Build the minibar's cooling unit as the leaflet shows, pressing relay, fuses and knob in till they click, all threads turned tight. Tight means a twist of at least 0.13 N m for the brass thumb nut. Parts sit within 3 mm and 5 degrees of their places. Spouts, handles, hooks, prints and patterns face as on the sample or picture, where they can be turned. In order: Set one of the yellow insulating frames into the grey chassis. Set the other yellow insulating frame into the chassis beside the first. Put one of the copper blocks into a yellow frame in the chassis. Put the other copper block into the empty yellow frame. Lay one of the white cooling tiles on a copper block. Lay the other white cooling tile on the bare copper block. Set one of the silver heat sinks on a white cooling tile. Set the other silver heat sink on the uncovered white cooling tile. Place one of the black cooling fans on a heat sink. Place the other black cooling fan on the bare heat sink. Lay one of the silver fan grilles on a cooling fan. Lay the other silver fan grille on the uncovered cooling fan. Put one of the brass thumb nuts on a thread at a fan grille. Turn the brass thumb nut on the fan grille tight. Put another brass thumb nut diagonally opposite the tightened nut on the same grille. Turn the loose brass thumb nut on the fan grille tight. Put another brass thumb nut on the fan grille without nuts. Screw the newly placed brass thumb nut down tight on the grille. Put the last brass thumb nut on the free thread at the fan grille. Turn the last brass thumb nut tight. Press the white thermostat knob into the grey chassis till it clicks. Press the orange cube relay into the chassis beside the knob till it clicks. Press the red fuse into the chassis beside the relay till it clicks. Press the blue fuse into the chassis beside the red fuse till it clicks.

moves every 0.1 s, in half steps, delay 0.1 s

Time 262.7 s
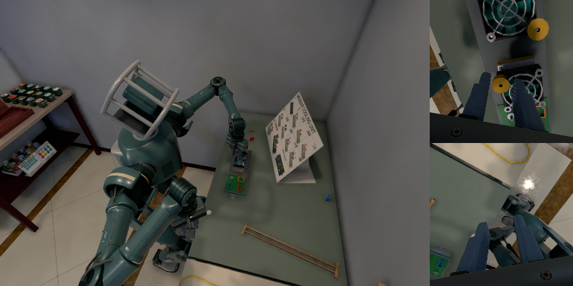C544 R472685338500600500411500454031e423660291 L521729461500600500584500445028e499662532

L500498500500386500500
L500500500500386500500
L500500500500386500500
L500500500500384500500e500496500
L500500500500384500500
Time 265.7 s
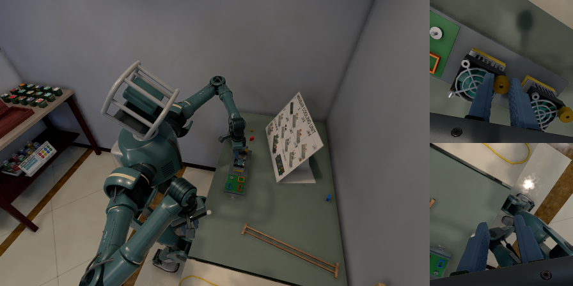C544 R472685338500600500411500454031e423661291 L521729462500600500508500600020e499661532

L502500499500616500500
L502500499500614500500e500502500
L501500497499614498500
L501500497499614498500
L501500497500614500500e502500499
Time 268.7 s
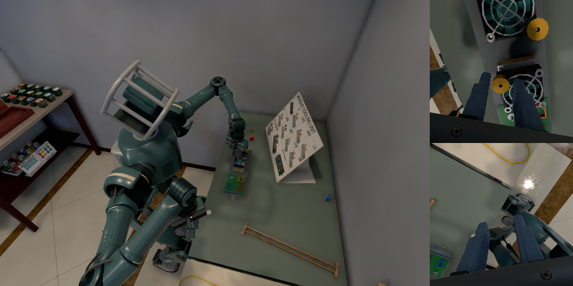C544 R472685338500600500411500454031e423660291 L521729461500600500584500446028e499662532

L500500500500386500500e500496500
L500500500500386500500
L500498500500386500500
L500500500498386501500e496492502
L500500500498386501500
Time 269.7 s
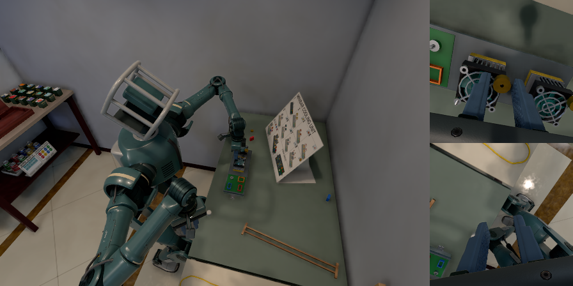C544 R472685338500600500411500454031e423661291 L521729461500600500507500600028e499661532

L500500500500384500500
L500502500501386502500e500494500
L500500500500386500500
L500498500500386500500
L500500500500386500500
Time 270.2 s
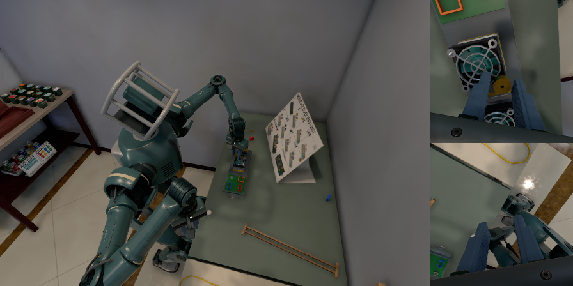C544 R472685338500600500411500454031e423661291 L521729461500600500417500556028e499660531

L500502500500392500500e500494500
L500500500500432500500
hold
L500500500500496500500
hold
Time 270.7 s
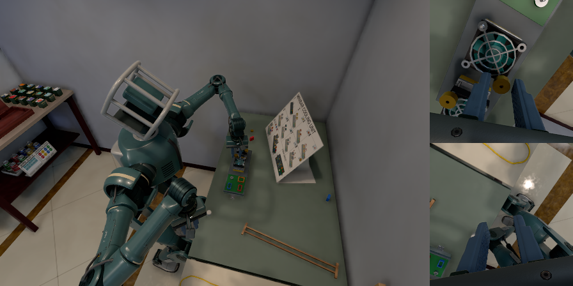C544 R472685338500600500411500454031e423661291 L521729461500600500400500498028e499659531

hold
L500500500500546500472
L500500500500594500500
L500500500500614500500
L501500502500614500500e498496501
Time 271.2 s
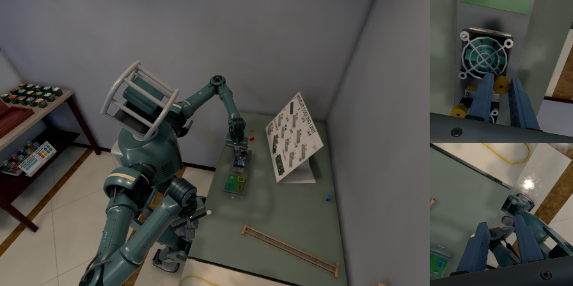C544 R472685338500600500411500454031e423661291 L521729461500600500408500539020e499660532

L503500501500614500500
L503500501500614500500
L503500501500614500500
L502500499500614500500
L502500499501614497500e500496500
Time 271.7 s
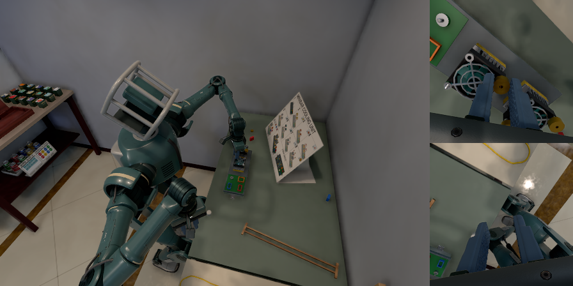C544 R472685338500600500411500454031e423661291 L521729461500600500488500599019e498661532

L502500499499614498500
L504500498500614500500
L504500498500614500500
L504500498499616498500e500500500
L503500496499616498500
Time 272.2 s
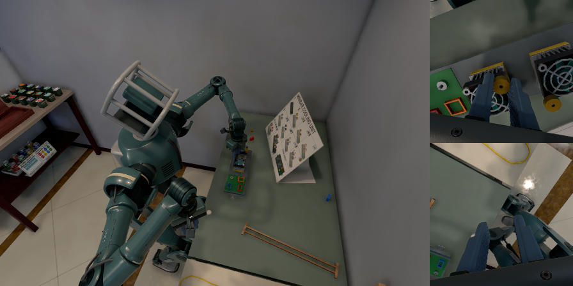C544 R472685339500600500411500454031e423661291 L521729462499600500579500561019e499662532

L501500497499616498500
L501500497499614498500
L501500497500614500500e500498500
L501500497498614501500
L501500497498614501500
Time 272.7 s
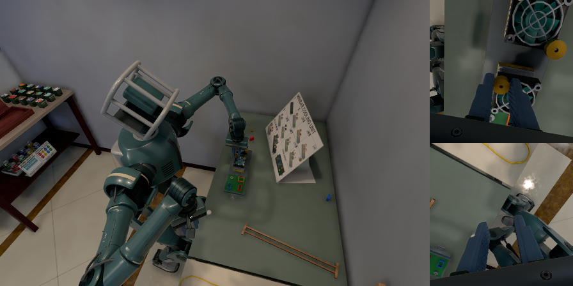C544 R472685338500600500411500454031e423661291 L521729462500600500593500462019e499662532

L501500497500614500500
L499500498500616500500e500496500
L499500498500616500500
L499500498500614500500
L499500498500614500500
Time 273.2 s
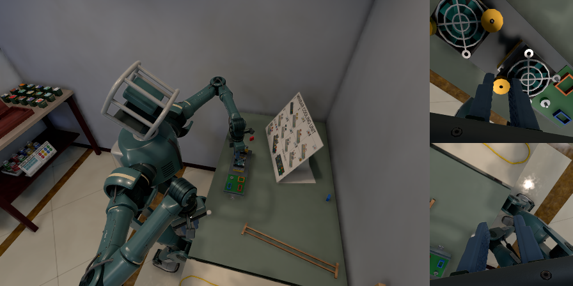C544 R472685338500600500411500454031e423661291 L522729462500600500514500401019e499662532

L499500498500614500500e500500500
L499500498500614500500
L499500498500614500500
L500500500500600500510
L500500500500522500509e500498500
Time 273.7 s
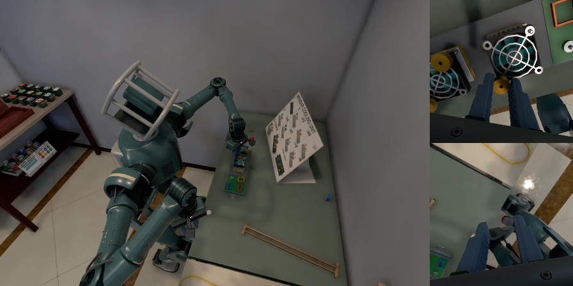C544 R472685338500600500411500454031e423661291 L522729461500600500422500437019e499663532

L500500500500438500500
L500500500500394500500
L500500500500386500500e500496500
L500500500498386501500
L500500500498386501500
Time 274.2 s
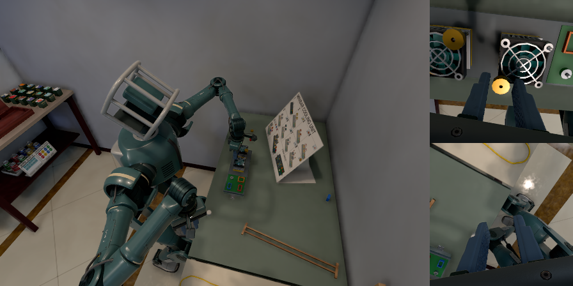C544 R472685338500600500411500454031e423661291 L522729461500600500474500404028e499663532

L498500501500384500500e498494501
L500500500500386500500
L500500500500386500500
L500500500500386500500
L500500500500386500500e500494500
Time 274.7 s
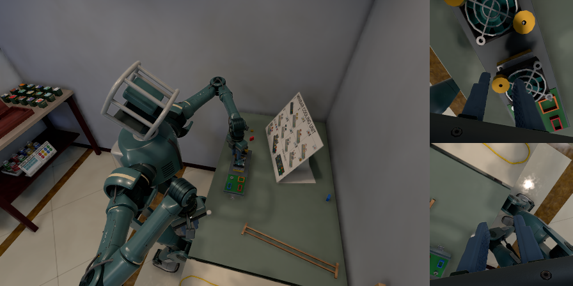C544 R472685338500600500411500454031e423661291 L521729461500600500570500429028e499662532

L500500500500384500500
L500500500500384500500
L500500500498386501500
L500500500498386501500e498496501
L500500500500386500500
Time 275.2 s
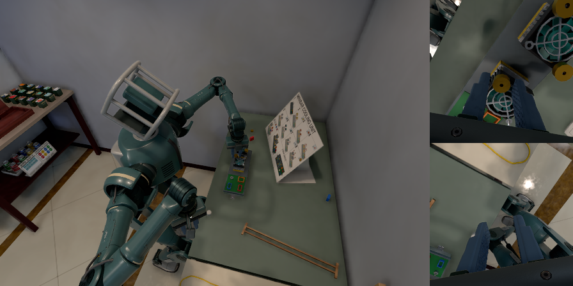C544 R472685338500600500411500454031e423661291 L521729461500600500597500525028e499662532

L500500500500386500500
L500500500500386500500e500498500
L500500500500384500500
L500500500500384500500
L500500500500386500500e499492498
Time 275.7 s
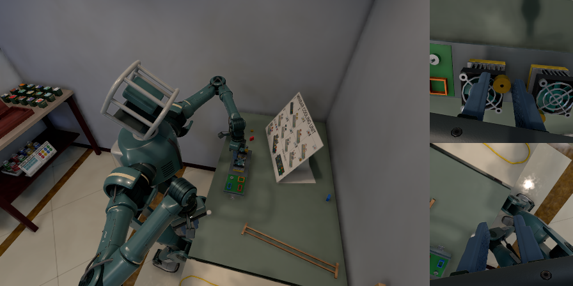C544 R472685338500600500411500454031e423660291 L521729461500600500527500596028e499661532

L500500500500386500500
L500500500500386500500
L500500500500386500500
L500500500500386500500e500494500
L500500500500386500500
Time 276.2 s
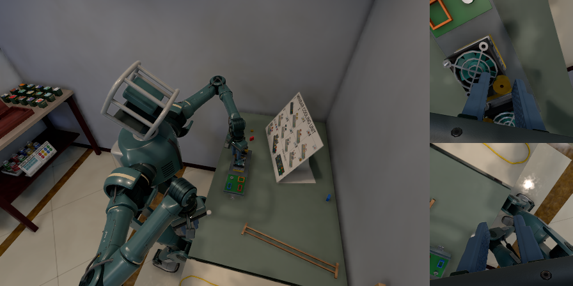C544 R472685338500600500411500454031e423661291 L521729461500600500431500572028e499661532

L500500500498384501500
L500500500498392501500e499496498
L500500500500432500500
L500500500500474500500
L500500500
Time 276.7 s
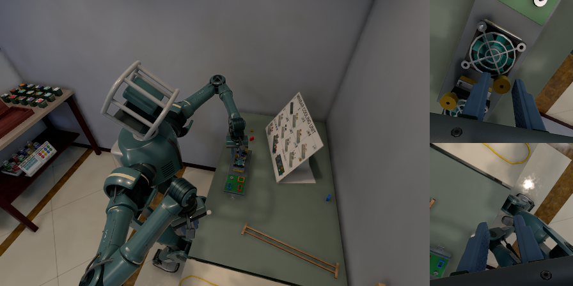C544 R472685338500600500411500454031e423661291 L521729461500600500400500498028e498659531

hold
L500500500500508500472
L500500500500548500500
L500500500500590500500
L500500500500610500500
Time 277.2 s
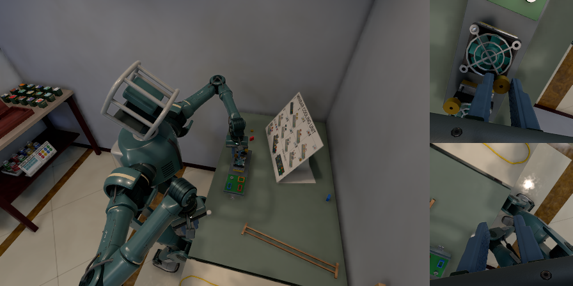C544 R472685338500600500411500454031e423661291 L521729461500600499402500520020e498660532

L500500500502614499500e502500499
L502500499502614499500
L502500499500614500500
L502500499500614500500e500500500
L502500499500614500500
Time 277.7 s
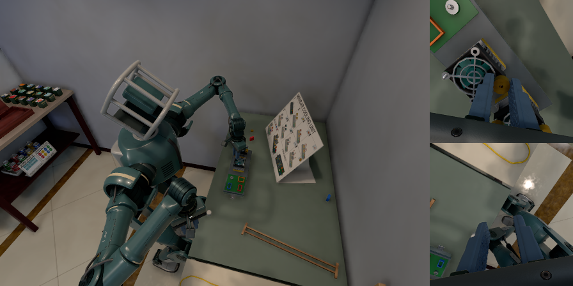C544 R472685339500600500411500454031e423660291 L521729461500600500468500595019e499661532

L502500499500614500500
L502500499499614498500e500502500
L502500499499614498500
L502500499499614498500
L501500497500614500500e502502499
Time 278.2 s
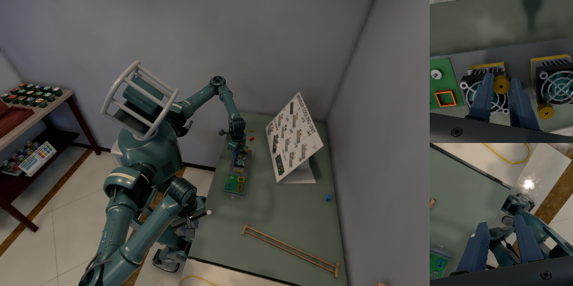C544 R472685338500600500411500454031e423660291 L521729462500600500565500576019e499661532

L501500497500614500500
L501500497499616498500e498496501
L501500497499616498500
L501500497500614500500
L501500497500614500500
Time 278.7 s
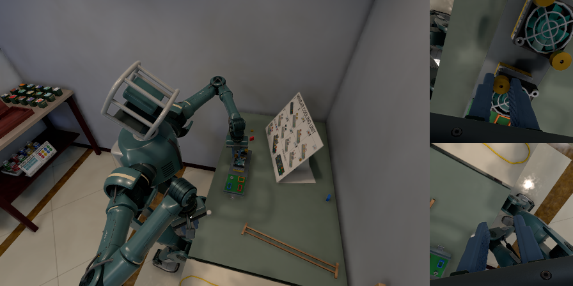C544 R472685338500600500411500454031e423661291 L521729462500600500598500482019e499662532

L501500497500614500500e502502499
L501500497500616500500
L499500498500616500500
L499500498500614500500e500502500
L499500498500614500500
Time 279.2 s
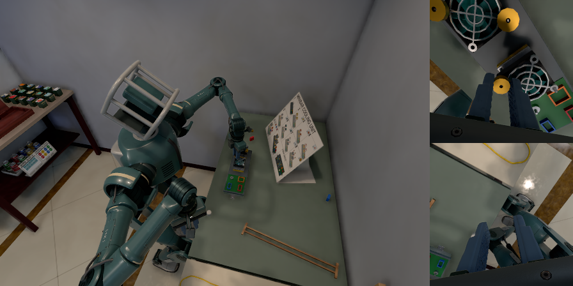C544 R472685338500600500411500454031e423660291 L522729462500600500534500406019e499663532

L499500498500614500500e500498500
L499500498500614500500
L499500498500616500500
L500500500500616500500e500500500
L500500500500600500510
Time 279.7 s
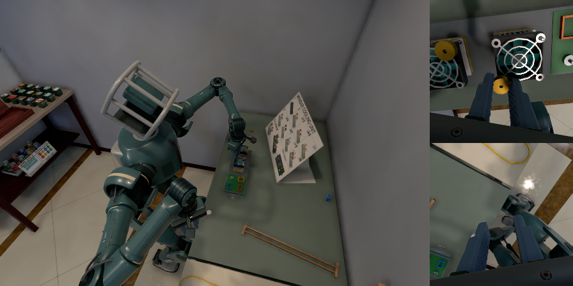C544 R472685338500600500411500454031e423661291 L521729461500600500436500423019e499663532

L500500500500522500509
L500500500500438500500
L500500500500394500500e501498497
L500500500500386500500
L500500500500386500500
